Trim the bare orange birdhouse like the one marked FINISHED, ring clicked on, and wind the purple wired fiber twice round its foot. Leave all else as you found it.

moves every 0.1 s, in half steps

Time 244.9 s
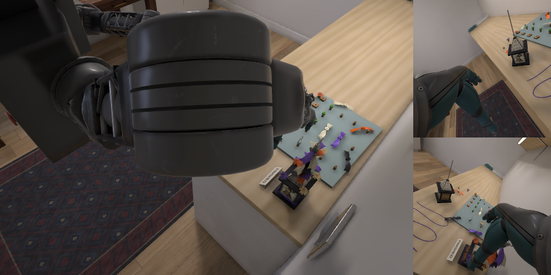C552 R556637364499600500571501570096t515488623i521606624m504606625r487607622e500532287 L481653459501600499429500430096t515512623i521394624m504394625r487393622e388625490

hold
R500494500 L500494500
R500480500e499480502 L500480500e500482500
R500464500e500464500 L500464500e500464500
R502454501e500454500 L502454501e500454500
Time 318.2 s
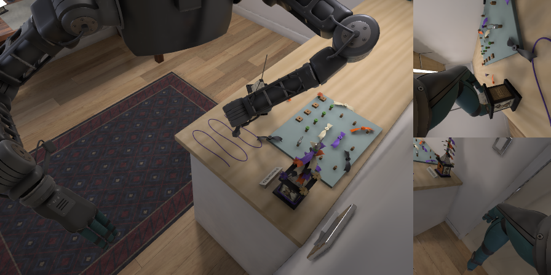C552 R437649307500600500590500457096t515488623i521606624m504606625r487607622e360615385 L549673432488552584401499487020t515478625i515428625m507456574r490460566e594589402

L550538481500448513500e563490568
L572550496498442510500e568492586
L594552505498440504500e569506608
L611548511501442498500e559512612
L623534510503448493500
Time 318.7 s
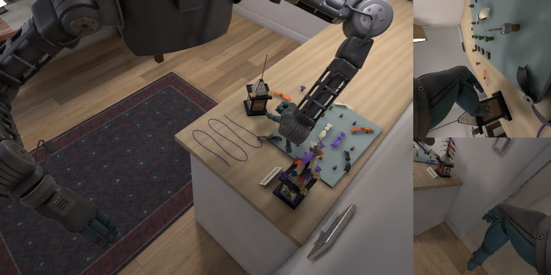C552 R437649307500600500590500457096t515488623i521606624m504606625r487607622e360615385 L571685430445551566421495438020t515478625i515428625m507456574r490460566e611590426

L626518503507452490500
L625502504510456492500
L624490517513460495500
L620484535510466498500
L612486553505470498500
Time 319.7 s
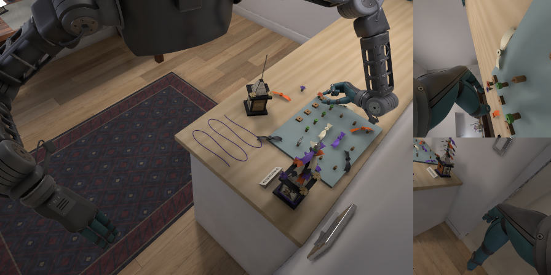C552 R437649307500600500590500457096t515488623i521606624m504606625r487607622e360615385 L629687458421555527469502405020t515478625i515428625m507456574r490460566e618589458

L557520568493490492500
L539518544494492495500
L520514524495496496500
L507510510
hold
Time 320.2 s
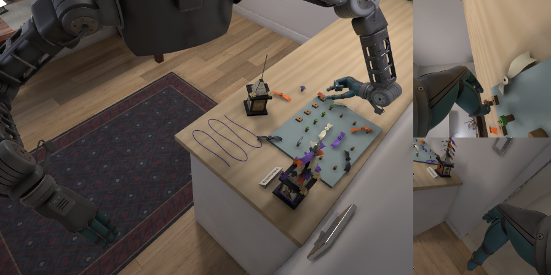C552 R437649307500600500590500457096t515488623i521606624m504606625r487607622e360615385 L636691466422559522473500404020t515478625i515428625m507456574r490460566e618592462

hold
hold
hold
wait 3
L489496510499498502500
L476494524
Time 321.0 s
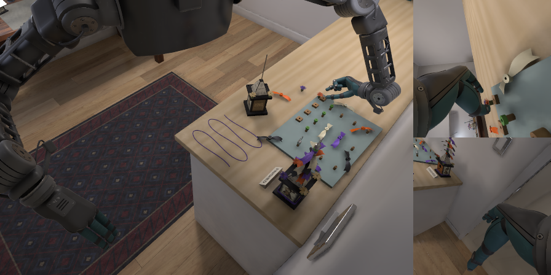C552 R437649306500600500590500457096t515488623i521606624m504606625r487607622e360615385 L634690467422559521474499404020t515478625i515428625m507456574r490460566e618591463

L455494546
L439494562
L435500565
L441506557
L461508537502500501500
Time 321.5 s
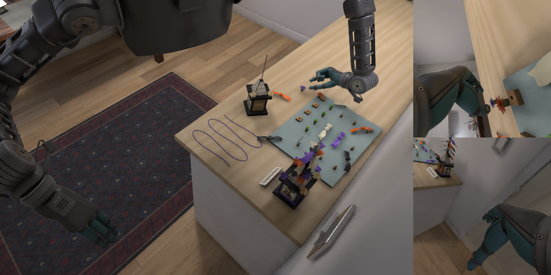C552 R437649307500600500590500457096t515488623i521606624m504606625r487607622e360615385 L619690482422559521474499403020t515478625i515428625m507456574r490460566e617584479

L481508518
L495504506
L499502502
hold
hold
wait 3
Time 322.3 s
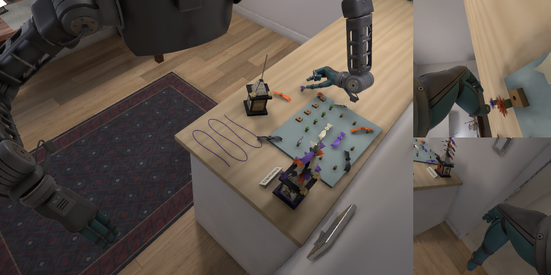C552 R437649307500600500590500457096t515488623i521606624m504606625r487607622e360615385 L618691483422558521474500403020t515478625i515428625m507456574r490460566e616584480

L496504500
L488508501
L480514504
L475518506501500498500e497510507
L475518506e498510505
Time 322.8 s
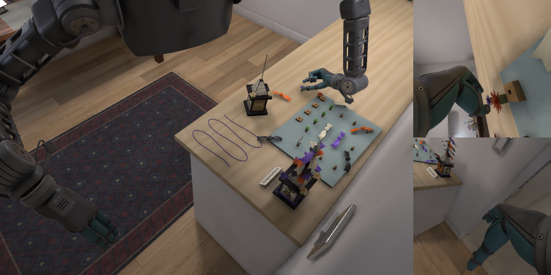C552 R437649307500600500590500457096t515488623i521606624m504606625r487607622e360615385 L614694484422559522474501404020t515478625i515428625m507456574r490460566e616585480

L479516508
L487510500498500499500
L491506500
hold
hold
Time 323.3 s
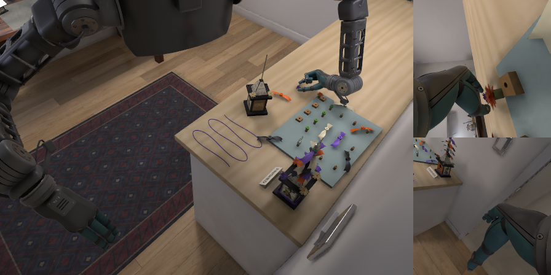C552 R437649307500600500590500457096t515488623i521606624m504606625r487607622e360615385 L611696485422559521474500404020t515478625i515428625m507456574r490460566e616586481

hold
hold
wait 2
L504496500
L508492497
L518480489499500502500
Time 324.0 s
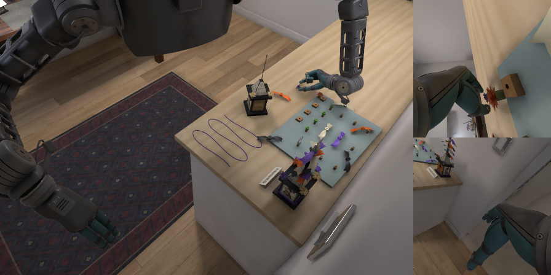C552 R437649307500600500590500457096t515488623i521606624m504606625r487607622e360615385 L612695485422559521474500404020t515478625i515428625m507456574r490460566e616586481

L530468477
L547460460498498504500
L560458446498498505500
L568470437
L571486436500500500500
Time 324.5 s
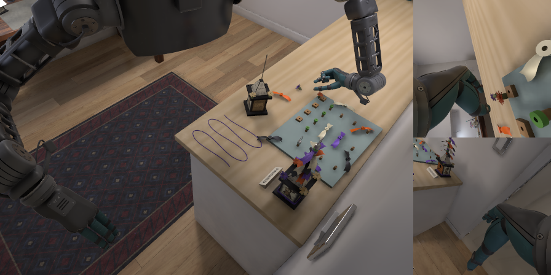C552 R437649307500600500590500457096t515488623i521606624m504606625r487607622e360615385 L625686473420557520475498403020t515478625i515428625m507456574r490460566e617586477

L562506447502502496500
L547520464
L528522482502502496500
L511516494
L504508500
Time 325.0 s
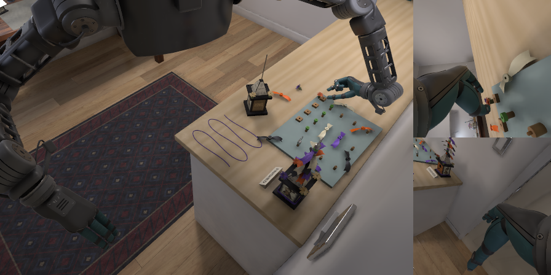C552 R437649307500600500590500457096t515488623i521606624m504606625r487607622e360615385 L636690465422559521473500404020t515478625i515428625m507456574r490460566e617593464

hold
hold
hold
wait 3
L495504502
L489508504
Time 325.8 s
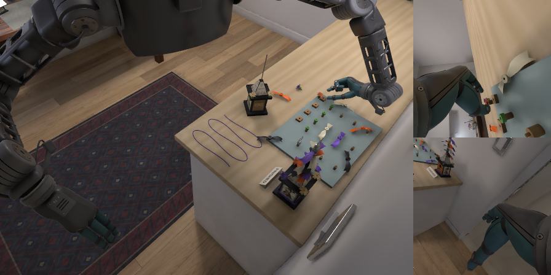C552 R437649307500600500590500457096t515488623i521606624m504606625r487607622e360615385 L636690465422559522473500404020t515478625i515428625m507456574r490460566e617593464

L481516507
L474520510
L472522509502500501500
L476518509
L482512505
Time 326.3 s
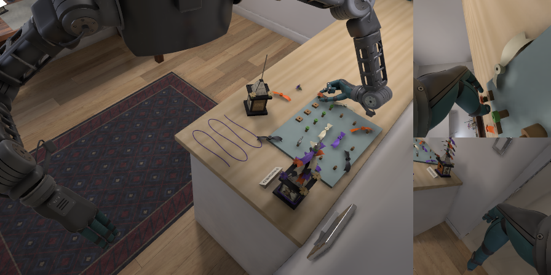C552 R437649307500600500590500457096t515488623i521606624m504606625r487607622e360615385 L630695467422559522473500404020t515478625i515428625m507456574r490460566e617594466

L490506502
L497502501
Le501496494
L500500500
hold
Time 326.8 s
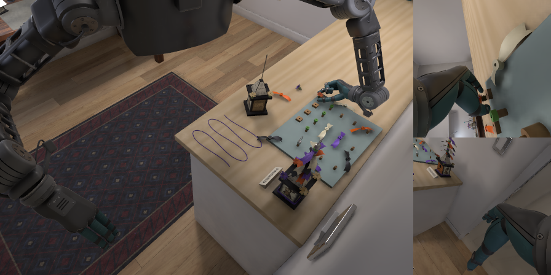C552 R437649307500600500590500457096t515488623i521606624m504606625r487607622e360615385 L629696468422559522473500404020t515478625i515428625m507456574r490460566e617594465

hold
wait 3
Lt500494500i500505500
hold
L499498502i500505500
Lt500495500i500505500
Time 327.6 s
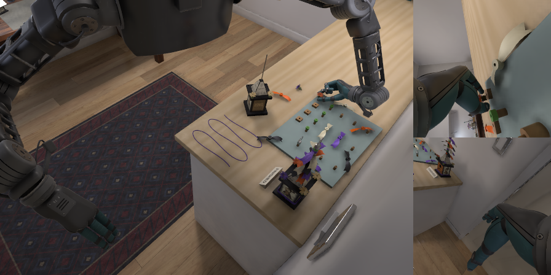C552 R437649307500600500590500457096t515488623i521606624m504606625r487607622e360615385 L629696468422559522473500404013t515473625i515433625m507456574r490460566e617594465

Lt500495500i501505500
Li501506500
Lt500495500i501506500
Lt500495500i500505500
Lt500495500i500505500
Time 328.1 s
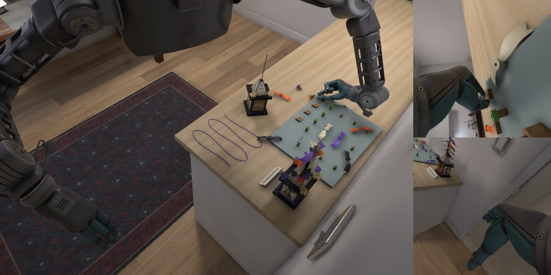C552 R437649307500600500590500457096t515488623i521606624m504606625r487607622e360615385 L629695468422559522473500404002t515466625i516441626m507456574r490460566e617594465

Lt500495500i501505500
Lt500495500i501506500
Lt500494500i501506500
Lt500498499i500503499
Lt501495499i501505499m500500499r500500499
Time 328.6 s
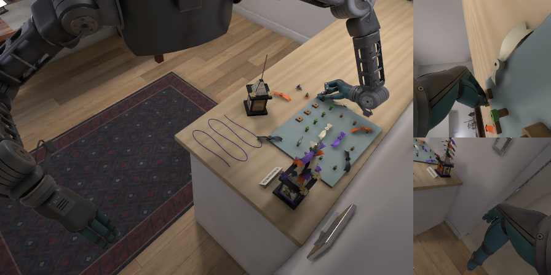C552 R437649307500600500590500457096t515488623i521606624m504606625r487607622e360615385 L629695468422558522473500404000t514460625i517448626m507456574r490460566e617594465

Lt501495499m500500498r500500498
Lt501494499i500503499m500500497
Lr500500498
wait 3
Lm500500499
hold
hold
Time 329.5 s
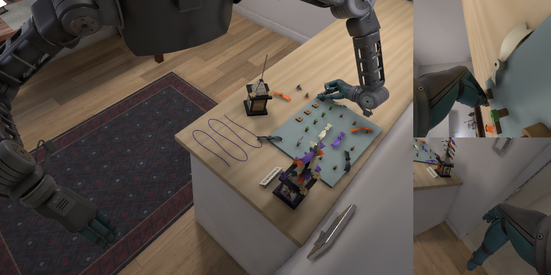C552 R437649307500600500590500457096t515488623i521606624m504606625r487607622e360615385 L629695468422559522473500404000t514459625i517448626m507456570r490460563e617594465

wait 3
Li501503499
hold
Lr500500499
L500498500t501499499i500501500
L497494501t501507500i499493501m500500502r500500501
L495492502t500516500i498485500m500500504r500500503
L491492505498500499500t500517500i498483499r500500504
L486494507t500512499i499487498
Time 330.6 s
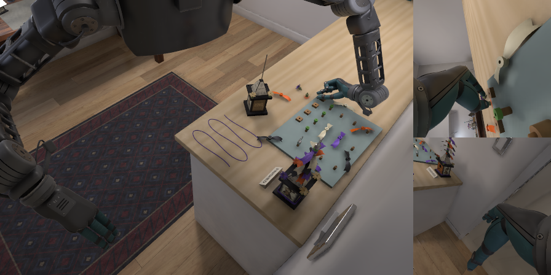C552 R437649307500600500590500457096t515488623i521606624m504606625r487607622e360615385 L627694468422559522473500404010t515471625i515437627m507456574r490460565e617592468

L482498510r500500501
L480500511t500501500i500498500
L479502512
L481504513
L482506511
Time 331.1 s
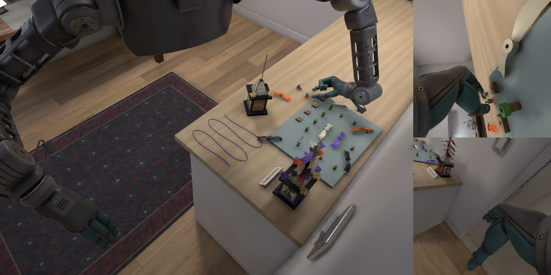C552 R437649307500600500590500457096t515488623i521606624m504606625r487607622e360615385 L622694471422559521473500404018t515476625i515430626m507456574r490460566e617590472

L483510508
L484512506
L484514506
L485514504
L488512503
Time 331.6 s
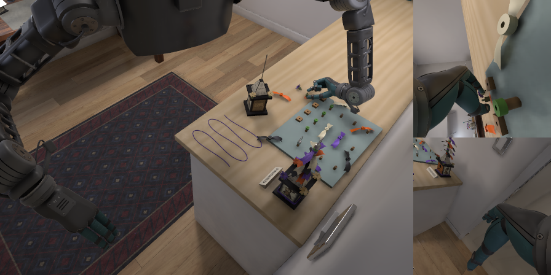C552 R437649307500600500590500457096t515488623i521606624m504606625r487607622e360615385 L618697473422559521473500404018t515476625i515430626m507456574r490460566e617591472

L493508501
L497504501
hold
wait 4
Lt500494500i500505500
L498500499
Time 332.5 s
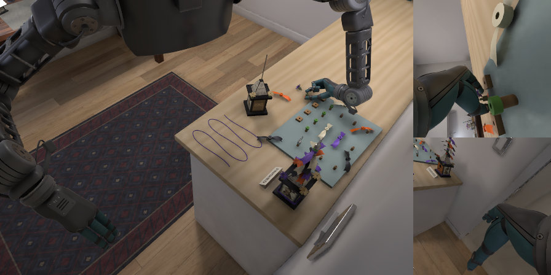C552 R437649307500600500590500457096t515488623i521606624m504606625r487607622e360615385 L617698473422559521473500404017t515475625i515430626m507456574r490460566e617591472

Lt500494500i500506500
Lt500495500i500506500
Lt500496500i500506500
Lt500495500i500506500
Lt500495500i501506500
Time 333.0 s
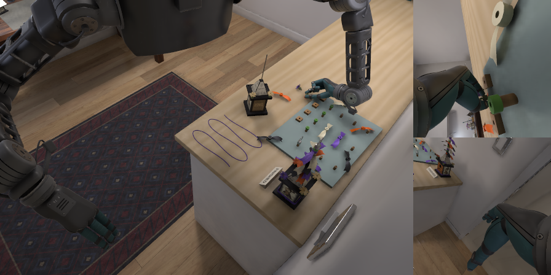C552 R437649307500600500590500457096t515488623i521606624m504606625r487607622e360615385 L617698473422559521473500404004t515467625i515440626m507456574r490460566e617591472

Lt500495500i501506500
Lt500498499i500503499
Lt500497498i500504498m500500499r500500498
Lm500500497
L501498498r500500497
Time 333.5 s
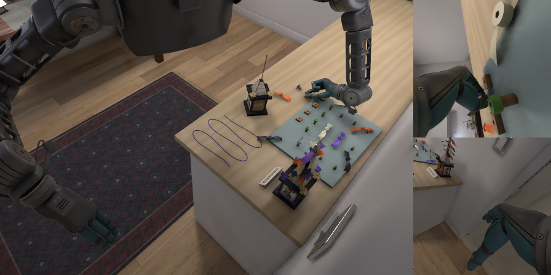C552 R437649307500600500590500457096t515488623i521606624m504606625r487607622e360615385 L617698473422559521473500404001t515466624i516442625m507456573r490460565e617591472

Li500502499
hold
hold
hold
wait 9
L497498501499504493500
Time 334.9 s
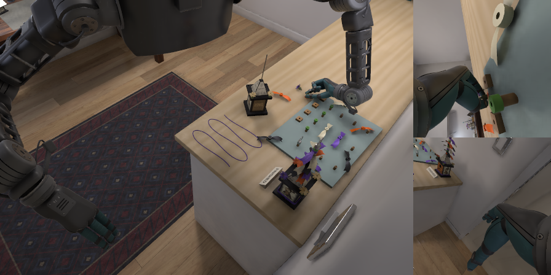C552 R437649307500600500590500457096t515488623i521606624m504606625r487607622e360615385 L617698473422559521473500404001t515465624i516442625m507456571r490460563e617591472

L495494502496508485500
L490492502491516476500
L486490502486524467500
L482490501482530461500
L480490500479534460500t501497500m500500499
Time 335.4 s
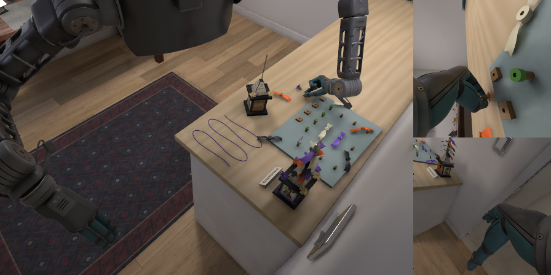C552 R437649307500600500590500457096t515488623i521606624m504606625r487607622e360615385 L615697473443578526457499410001t515465624i516442625m507456571r490460563e616583483

L481494498476536461500
L481496498474538462500
L482498501472538465500
L483500503469538466500
L485502504468536470500
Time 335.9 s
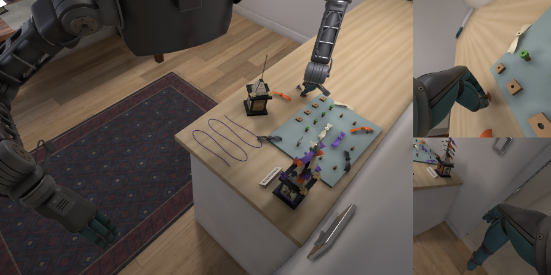C552 R437649307500600500590500457096t515488623i521606624m504606625r487607622e360615385 L611696473481597517429499430001t515465624i516442625m507456571r490460563e611576496

L484502501470534473500
L488504503477526478500
L489506506484516486500
L492504507490508493500
L496502505
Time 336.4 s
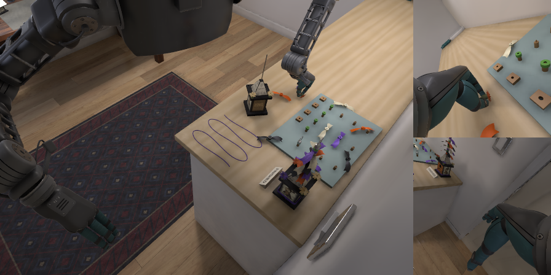C552 R437649307500600500590500457096t515488623i521606624m504606625r487607622e360615385 L608697473499600500416500446001t516465624i516442625m507456571r490460563e609573500

hold
L502502501501500498500
hold
hold
L499500502
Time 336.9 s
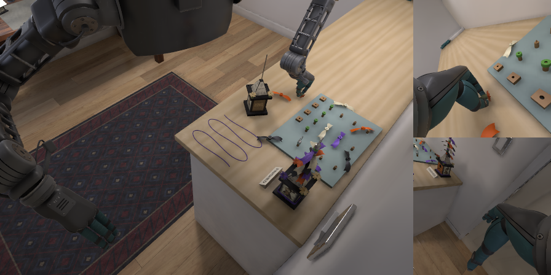C552 R437649307500600500590500457096t515488623i521606624m504606625r487607622e360615385 L608697474500600500416500446001t516465624i516442625m507456571r490460563e609574499

L498502504
L498504505
L496504505
L496504505
L498504505i500502500
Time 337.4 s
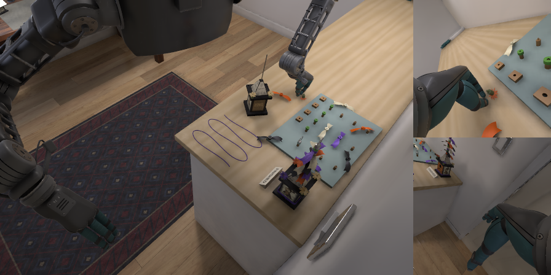C552 R437649307500600500590500457096t515488623i521606624m504606625r487607622e360615385 L607698475500600500416500446000t516463624i516444625m507456571r490460563e610574499

L498502505t499500500r500499499
L498502504t499497500i500502501m499500504r500500503
Li500502501
Lt500496500i501503500
Lt500497501i501504500m500500501
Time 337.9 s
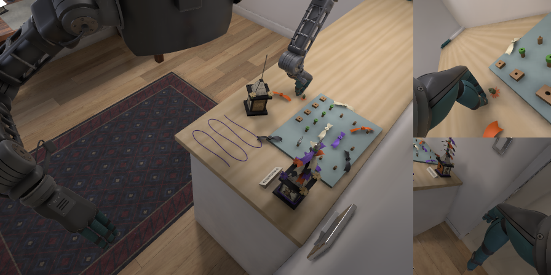C552 R437649307500600500590500457096t515488623i521606624m504606625r487607622e360615385 L607699476500600500416500446000t515460624i516446626m506456574r490460566e610574499

Lt500501500i500502499
Lt500498499i500504499m500500498r500500499
Lt500497499i500505499m500500497r500500498
Lt500496499r500500497
Lm500500498
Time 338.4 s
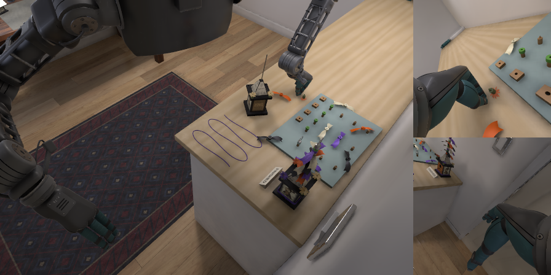C552 R437649307500600500590500457096t515488623i521606624m504606625r487607622e360615385 L607699476500600500416500446000t515460625i517449626m506456572r490460564e610574499

Li501504499
hold
hold
Lt500495499
hold
Lm500500499
hold
Lt500496499i500503499
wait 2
Lt500497498i500502499m500500501
hold
Lt500497499r500500501
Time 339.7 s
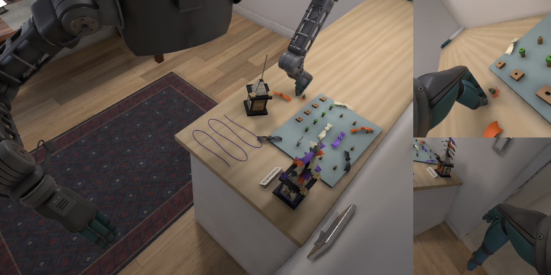C552 R437649307500600500590500457096t515488623i521606624m504606625r487607622e360615385 L607699476500600500416500446000t514462625i517451625m506456571r490460563e610574499

Li500499500m500500502
Li500499500
Lt500496499i500498500r500500501
Lm500500501r500500502
Lm500500501
hold
Lt500497499i500498500m500500501
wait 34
L500492500
L500482500t500499499i499495501
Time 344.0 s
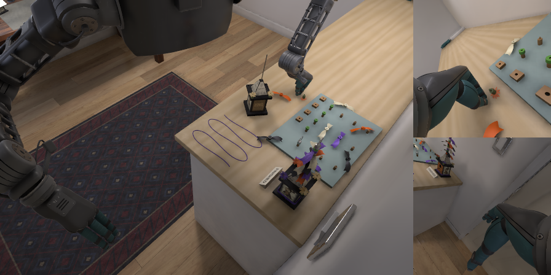C552 R437649307500600500590500457096t515488623i521606624m504606625r487607622e360615385 L607698475500600500416500446000t514462625i517450625m506456574r490460566e609574499

L500468500502500501500t500506500i499488502
L500454500505500504500t500513499i498481501
L501438498513500510500t500513500
L502432496518500513500i499489498
L501446498517500510500t500503500
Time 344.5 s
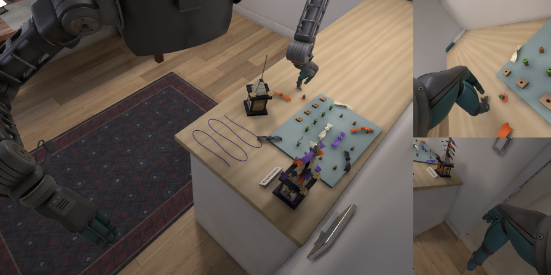C552 R437649307500600500590500457096t515488623i521606624m504606625r487607622e360615385 L607683475494599510416500446015t514475624i516432626m506456574r490460566e604565508

L500466500514500508500
L500484500
L501494498
hold
hold
hold
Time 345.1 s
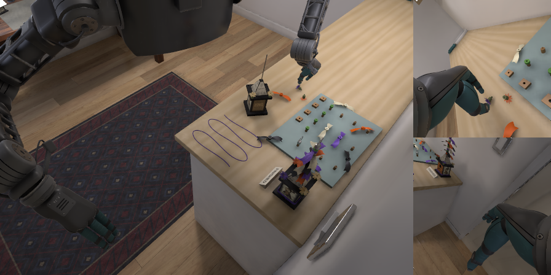C552 R437649307500600500590500457096t515488623i521606624m504606625r487607622e360615385 L607680475491599514416500446016t514475624i516431625m506456574r490460566e602562509

B498506500
Lt500499500 B495516500
B491527500
B487538500
B484547500
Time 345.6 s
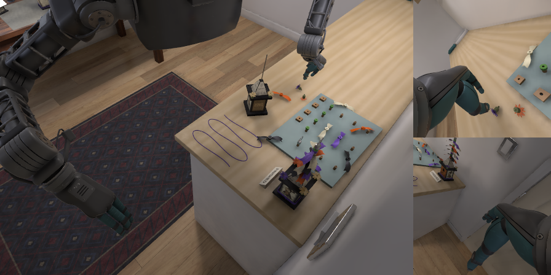C552 R446649316500600500590500457096t515488623i521606624m504606625r487607622e368615392 L616680485491599514416500446015t515474624i516431625m506456574r490460566e610562517

B481554500
B480559500
B479562500
B478562500
B479561500
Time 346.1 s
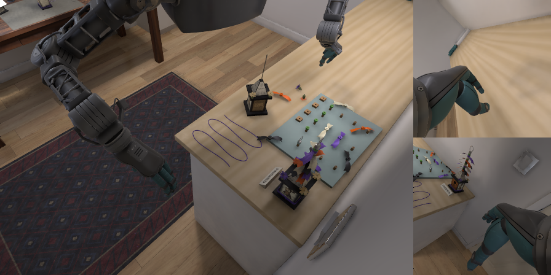C552 R471649340500600500590500457096t515488623i521606624m504606625r487607622e392615416 L641680509491599514416500446015t515474624i516431625m506456574r490460566e633562540

B481558500
B482552500
B485544500
B488535500
B491525500
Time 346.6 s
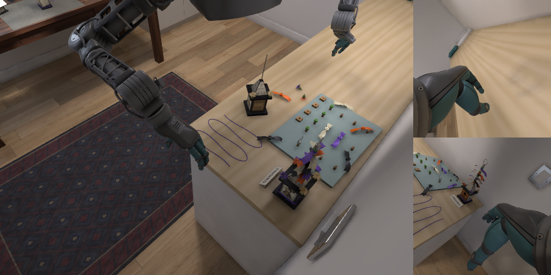C552 R489649359500600500590500457096t515488623i521606624m504606625r487607622e411615435 L660680527491599514416500446015t515474624i516431625m506456574r490460566e653562560

B495514500
hold
hold
hold
hold
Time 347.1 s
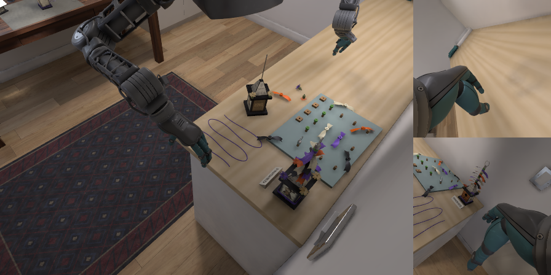C552 R490649360500600500590500457096t515488623i521606624m504606625r487607622e414615438 L660680528491599514416500446015t515474624i516431625m506456574r490460566e656562562

hold
hold
hold
L499502497503506503500t500504500i499496500
L496502494507514508500
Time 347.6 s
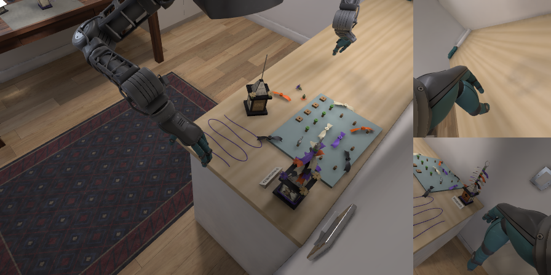C552 R490649360500600500590500457096t515488623i521606624m504606625r487607622e414615438 L661680528490598516414499449017t514475624i515430625m506456574r490460566e656562562

L492506488512526517500
L488508483518538524500
L486508478524548529500
L484508477527554532500
L482508476526556534500
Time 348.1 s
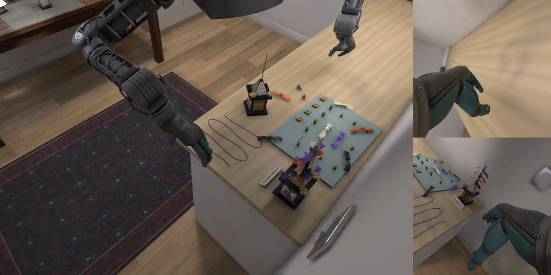C552 R490649360500600500590500457096t515488623i521606624m504606625r487607622e414615438 L657682524479589541402484485021t514478624i515427625m506456574r490460566e660566558

L481508478526558534500
L481508478527558532500
L479506479529558533500
L479504479526560534500
L476504480526560534500
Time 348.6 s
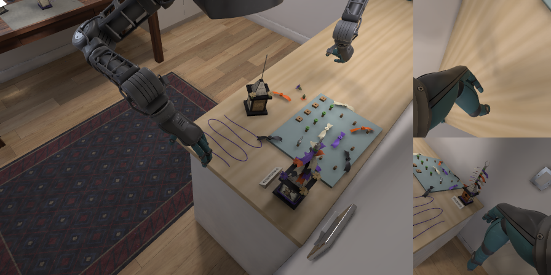C552 R490649360500600500590500457096t515488623i521606624m504606625r487607622e414615438 L651683520486568572416453529021t514478624i515427625m506456574r490460566e664572551

L475506482527560532500
L474506479525560531500
L472506479524558533500
L471504482524558533500
L471504482525560531500
